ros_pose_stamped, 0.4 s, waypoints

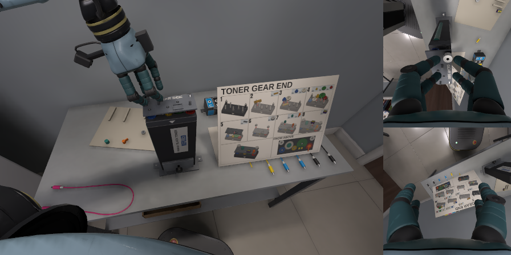R 362 -249 496, 0 0 -100, 0 100 0, 112, tips 19 -66 131, 19 66 131, -19 66 131, -19 -66 131. L 383 181 345, 9 -24 -97, 94 35 0, 23, tips 19 19 131, 19 -20 131, -19 -19 131, -19 19 131. Base. Camera 125 19 594, 59 15 -79, 25 -97 0
right_pose: {position: {x: 0.3620, y: -0.2494, z: 0.4957}, orientation: {x: 0.000, y: -1.000, z: 0.000, w: 0.001}}
right_gripper: {position: 0.1117}
right_thumb: {thumb_x: 0.0186, thumb_y: -0.0659, thumb_z: 0.1312}
right_index: {index_x: 0.0186, index_y: 0.0657, index_z: 0.1312}
right_middle: {middle_x: -0.0186, middle_y: 0.0657, middle_z: 0.1312}
right_ring: {ring_x: -0.0186, ring_y: -0.0657, ring_z: 0.1312}
left_pose: {position: {x: 0.3828, y: 0.1811, z: 0.3450}, orientation: {x: 0.564, y: 0.816, z: -0.072, w: 0.106}}
left_gripper: {position: 0.0228}
left_thumb: {thumb_x: 0.0190, thumb_y: 0.0192, thumb_z: 0.1308}
left_index: {index_x: 0.0186, index_y: -0.0198, index_z: 0.1311}
left_middle: {middle_x: -0.0186, middle_y: -0.0193, middle_z: 0.1311}
left_ring: {ring_x: -0.0186, ring_y: 0.0191, ring_z: 0.1310}
base: {forward: 0.0000, left: 0.0000, turn_left: 0.000}

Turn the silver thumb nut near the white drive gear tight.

right_pose: {position: {x: 0.3621, y: -0.2496, z: 0.4956}, orientation: {x: 0.000, y: -1.000, z: 0.000, w: 0.000}}
left_pose: {position: {x: 0.3938, y: 0.1940, z: 0.3442}, orientation: {x: 0.062, y: 0.990, z: -0.008, w: 0.129}}
left_gripper: {position: 0.0225}
left_thumb: {thumb_x: 0.0189, thumb_y: 0.0186, thumb_z: 0.1307}
left_index: {index_x: 0.0186, index_y: -0.0200, index_z: 0.1311}
left_middle: {middle_x: -0.0186, middle_y: -0.0190, middle_z: 0.1304}
left_ring: {ring_x: -0.0186, ring_y: 0.0189, ring_z: 0.1307}
base: {forward: 0.0002, left: 0.0000, turn_left: 0.000}
